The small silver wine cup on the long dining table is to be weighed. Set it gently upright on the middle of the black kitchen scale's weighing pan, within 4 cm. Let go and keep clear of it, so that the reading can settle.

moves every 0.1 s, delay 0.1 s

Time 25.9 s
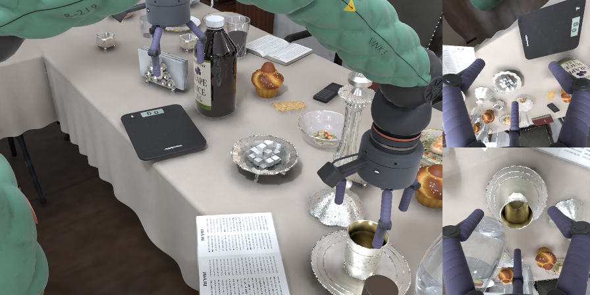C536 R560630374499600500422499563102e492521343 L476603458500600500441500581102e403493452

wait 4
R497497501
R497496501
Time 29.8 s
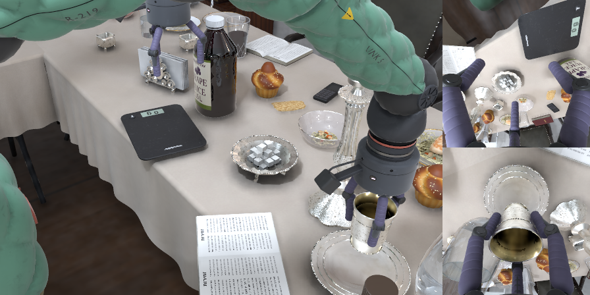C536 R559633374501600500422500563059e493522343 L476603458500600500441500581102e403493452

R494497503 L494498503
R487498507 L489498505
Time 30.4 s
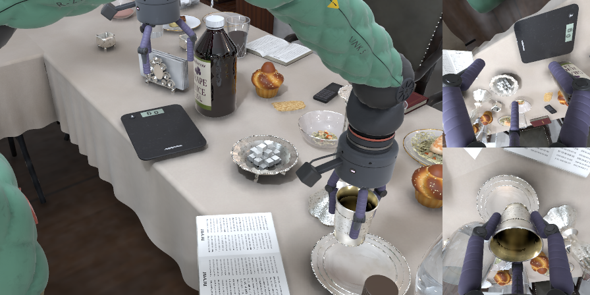C536 R550633381501600500422501563059e489517345 L467603463500600500441500581102e396490455

R443497539500500501500 L448498526
R443498541 L447498527
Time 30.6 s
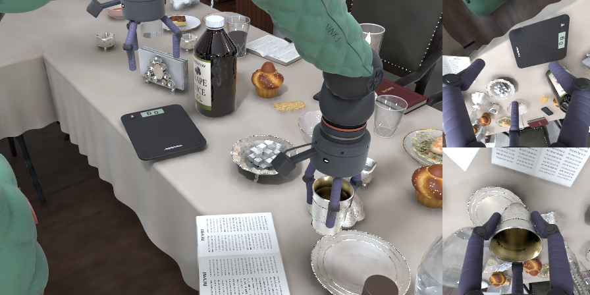C536 R538632389501600500422501563059e486514348 L456603468500600500441500581102e390488456

R443498543 L447499527
R445498545 L447499527
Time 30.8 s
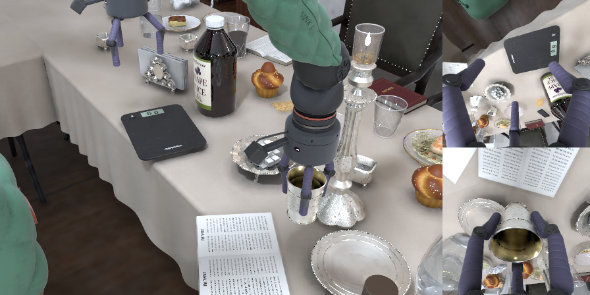C536 R531632394500600500422501563059e484511351 L450603472500600500441500581102e383486458

R447498547 L447499527
R449498549 L447499527
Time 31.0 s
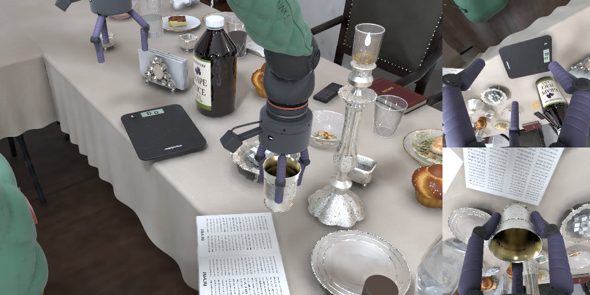C536 R520632404500600500422501563059e481509355 L439603477500600500441500581102e376485459

R452498552 L447499526
R454498554 L447499526
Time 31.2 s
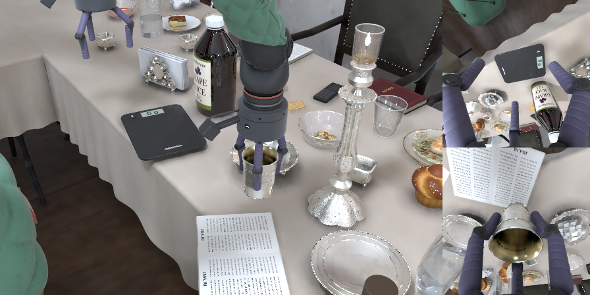C536 R514632411500600500422501563059e478509361 L432603481500600500441500581102e370484459

R457499556 L448498526
R460498557 L449498526
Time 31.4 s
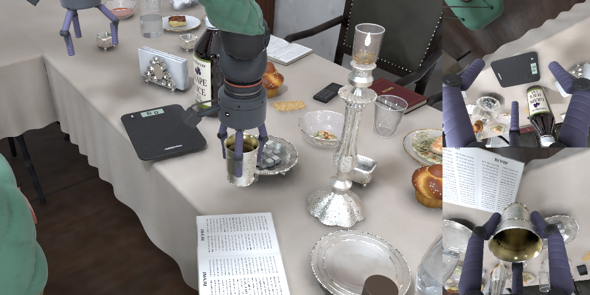C536 R506632420500600499422501563059e475509367 L423604485500600500441501581102e364483459

R462499558 L453498524
R462499559 L459498520
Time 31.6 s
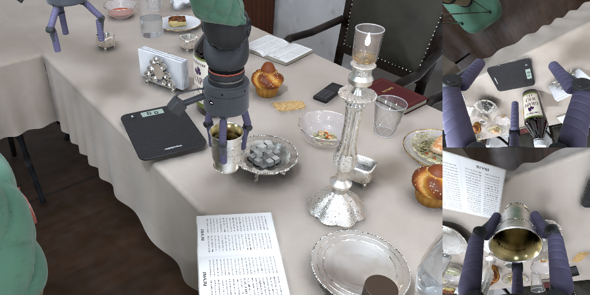C536 R500632430500600499422501563059e473510374 L415604490500600500441501581102e359482459

R462499559 L469498515
R463499559 L478498510
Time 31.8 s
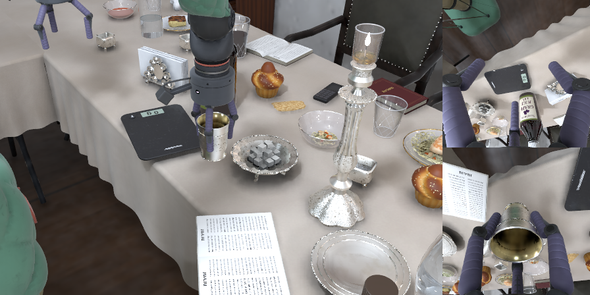C536 R494632441500600499422501563059e470512381 L409603493500600500441501581102e356482458

R463499558
R462500558 L495498501
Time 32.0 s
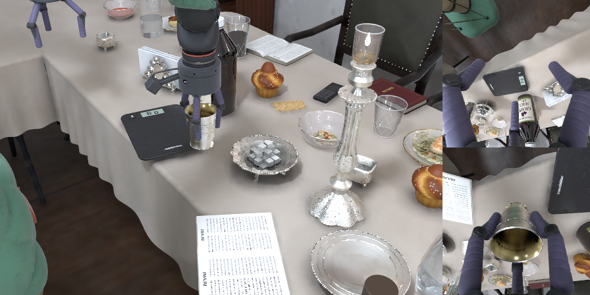C536 R487633451500600499422501563059e466514388 L406604494500600500441500581102e354481458

R461500557
R461500557
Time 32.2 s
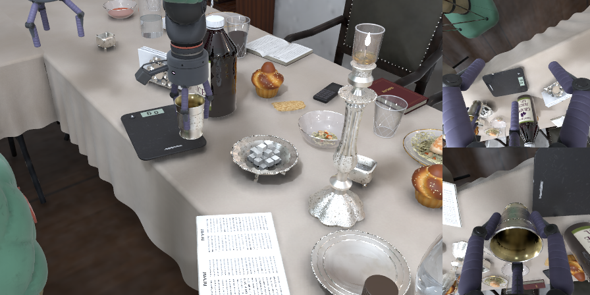C536 R481633461500600499422501563059e462516395 L406603494500600500441500581102e354481458

R462502557
R463507555
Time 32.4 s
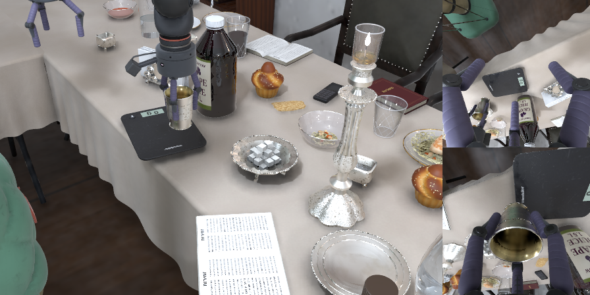C536 R474633470500600499422501563059e457520402 L406603494500600500441500581102e354481458

R469517546
R476525534
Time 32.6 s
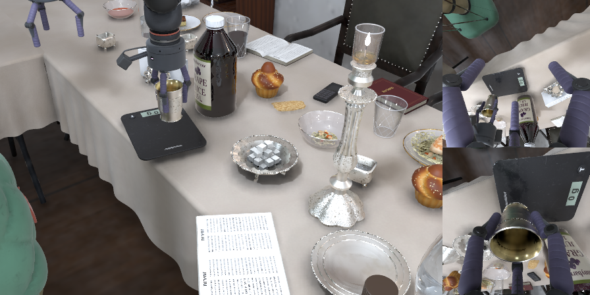C536 R468636480500600499422501563059e453525409 L406603494500600500441500581102e354481458

R486526519
R493520509
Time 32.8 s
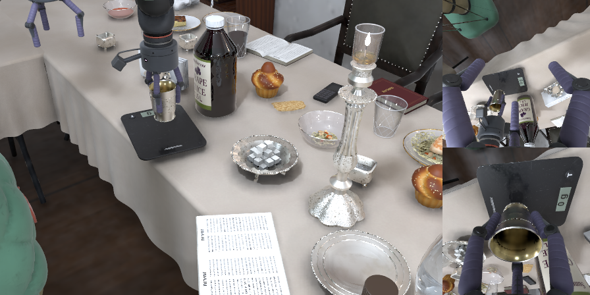C536 R465642484500600499422501563059e451530413 L406604494500600500441500581102e354481458

R498512502
hold
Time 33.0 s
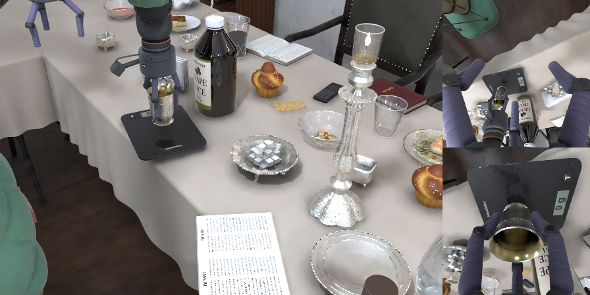C536 R465644485500600500422500563059e451533414 L406603494500600500441500581102e354481458

hold
hold
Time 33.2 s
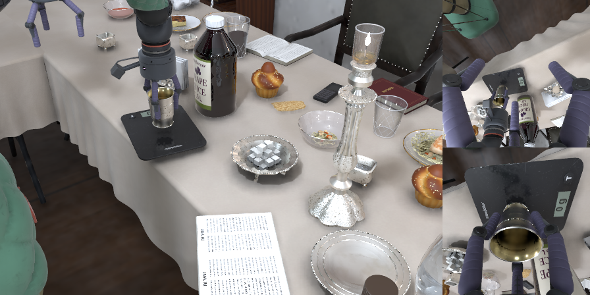C536 R465644485500600500422500563059e451533414 L406603494500600500441500581102e354481458

R500498498
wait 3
R501498497 L499497498
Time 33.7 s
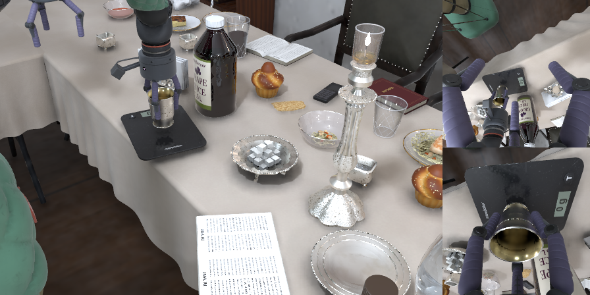C536 R465644485500600500422500563059e451533414 L406603494500600500441500581102e354481458

hold
R501498497
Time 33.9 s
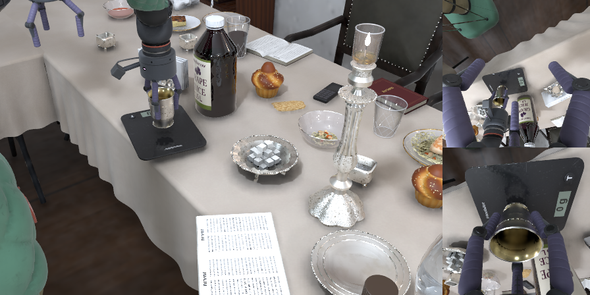C536 R465644484500600500422500563059e451533414 L406603494500600500441500581102e354481458

L500498498
L500498498
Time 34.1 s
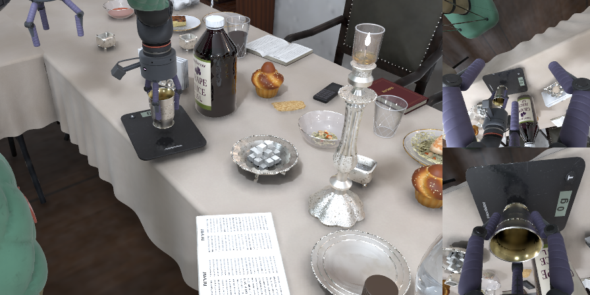C536 R465644484500600500422500563059e451533413 L406603494500600500441500581102e354481458

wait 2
R500501499
R500506499
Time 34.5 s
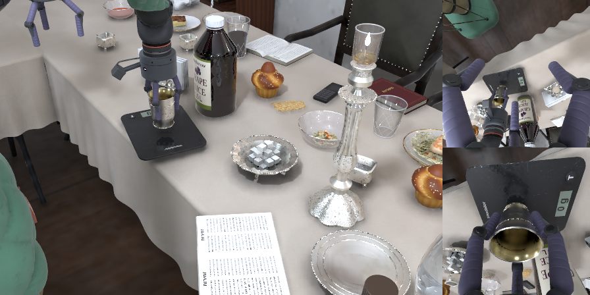C536 R465644484500600500422500563059e451533414 L406603494500600500441500581102e354481457

R500511499
R500514499
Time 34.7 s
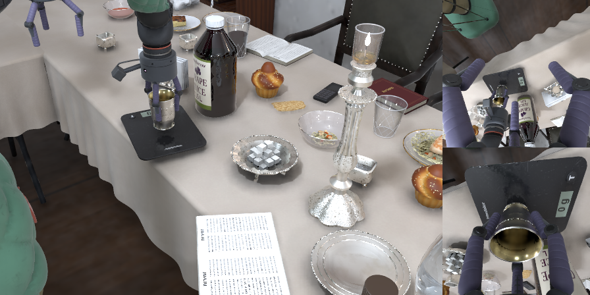C536 R465646484500600500422500563059e452534414 L406603494500600500441500581102e354481457

R500512499
R500509499
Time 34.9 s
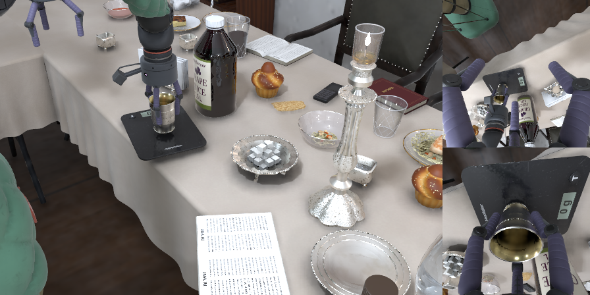C536 R465649484500600500422500563059e452536415 L406603494500600500441500581102e354481457

R500505499
R500504499
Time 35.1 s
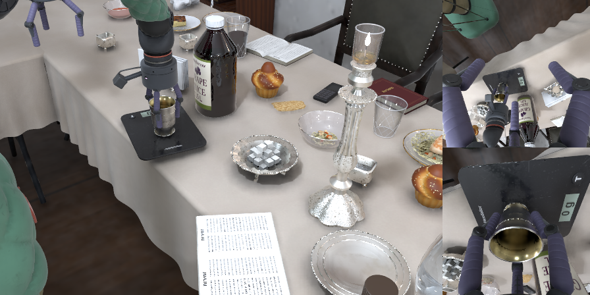C536 R465650485500600500422500563059e452537415 L406603494500600500441500581102e354481457

hold
hold
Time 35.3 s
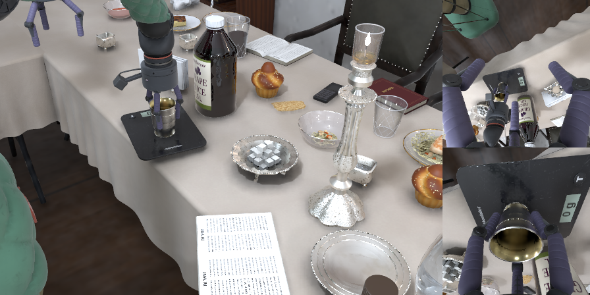C536 R465651485500600500422500563059e452538415 L406603494500600500441500581102e354481457

hold
R499500498500500500533
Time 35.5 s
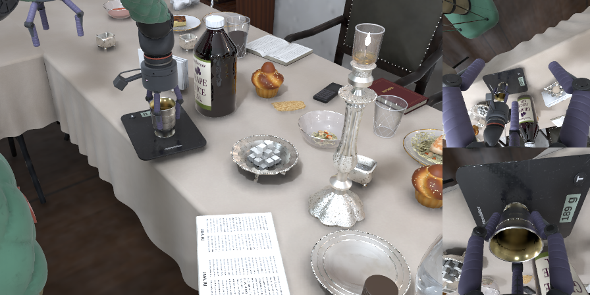C536 R465651485500600500422500563059e452538415 L406603494500600500441500581102e354481457

hold
hold
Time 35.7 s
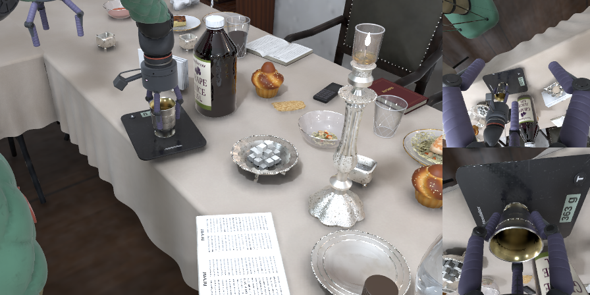C536 R465651485500600500422500563059e452538415 L406603494500600500441500581102e354481458

hold
hold
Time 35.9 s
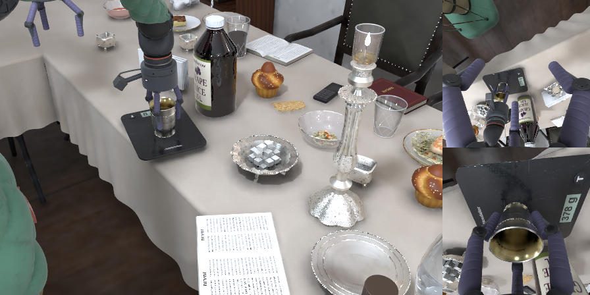C536 R465651484500600500422500563070e452538415 L406603494500600500441500581102e354481458

R500498499
hold
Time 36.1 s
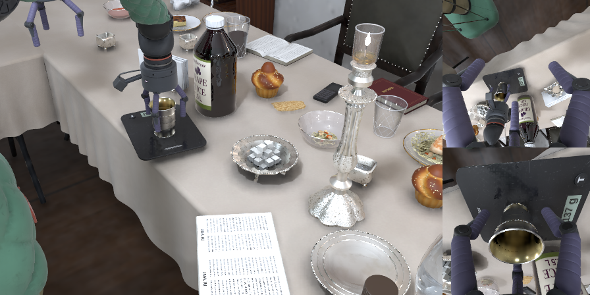C536 R465652484500600500422500563094e452538415 L406603494500600500441500581102e354481457

hold
R500495499
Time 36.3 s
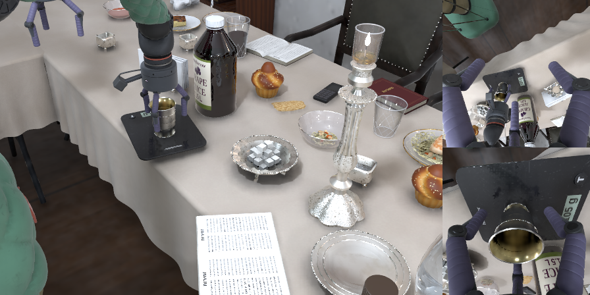C536 R465651484500600500422500563094e452538415 L406603494500600500441500581102e354481457

R500489499
R500476499
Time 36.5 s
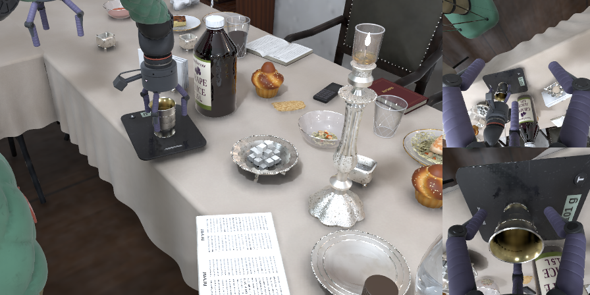C536 R465650485500600500422500563094e452537415 L406603494500600500441500581102e354481457

R500462499
R499448497
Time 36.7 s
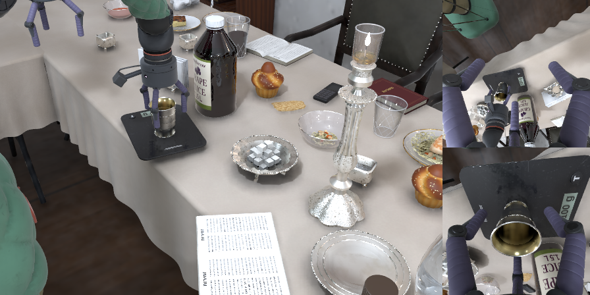C536 R465645485500600500422500563094e451534414 L406603494500600500441500581102e354481457

R497439494
R493438483
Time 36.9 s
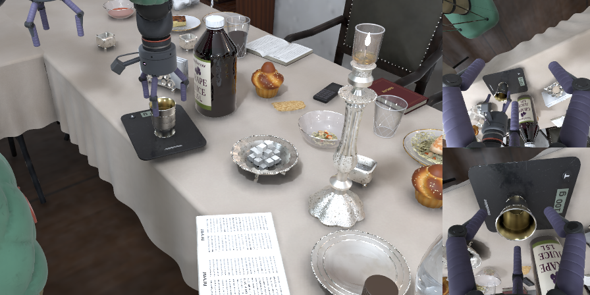C536 R465636484500600500422500563094e451527411 L406603494500600500441500581102e354481457

R488445467
R483458455
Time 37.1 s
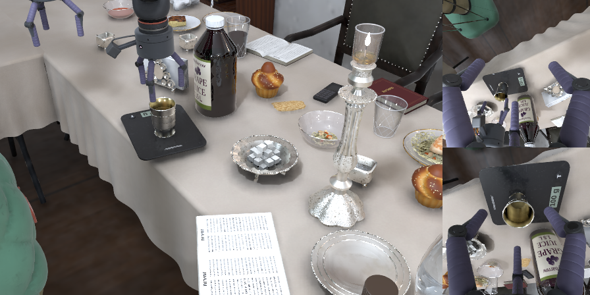C536 R463626480500600500422500563094e450518407 L406603494500600500441500581102e354481458

R481471449e498454466
R482481454
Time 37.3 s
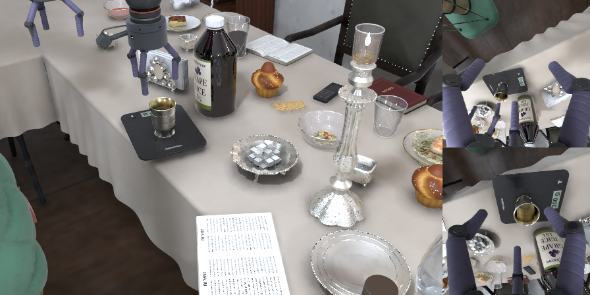C536 R460620472501600501422500563094e449509400 L406603494500600500441500581102e354481458

R486488464
R491493477
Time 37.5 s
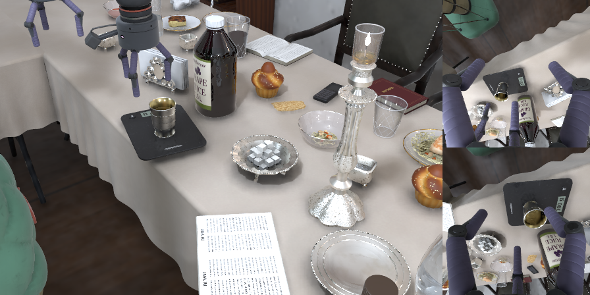C536 R458618465501600501422500563094e449504396 L406603494500600500441500581102e354481457

R495496487
R498498494
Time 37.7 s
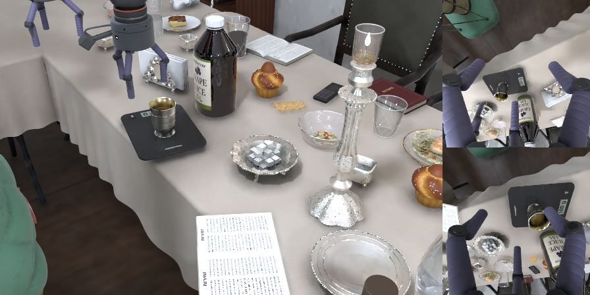C536 R457618463500600500422500563094e449502394 L406603494500600500441500581102e354481457

hold
hold
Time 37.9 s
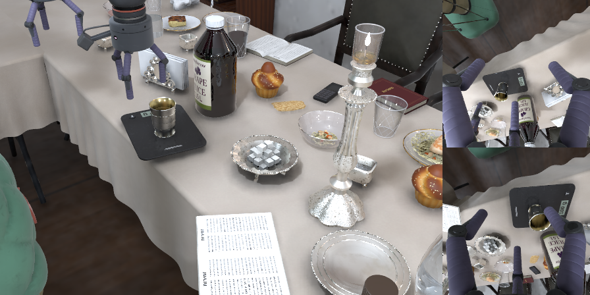C536 R457618463500600500422500563094e448502394 L406603494500600500441500581102e354481457

hold
hold
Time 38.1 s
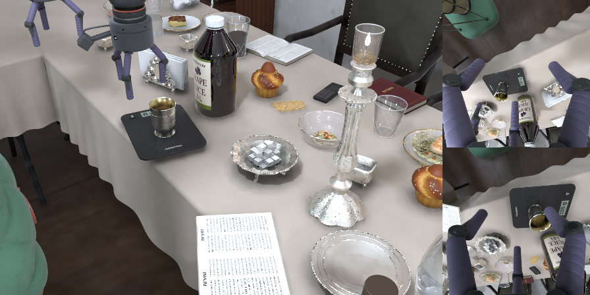C536 R457618463500600500422500563094e449502394 L406603494500600500441500581102e354481457

hold
hold
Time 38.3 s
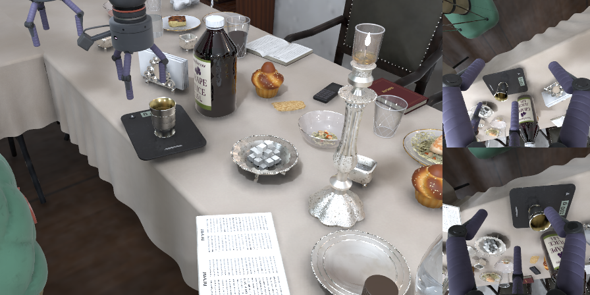C536 R457618463500600500422500563094e449502394 L406603494500600500441500581102e354481457

hold
hold
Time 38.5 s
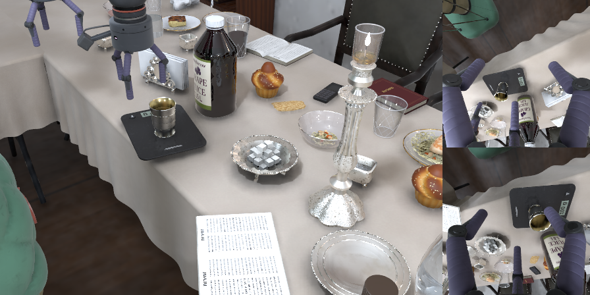C536 R457618463500600500422500563094e449502394 L406603494500600500441500581102e354481457

done
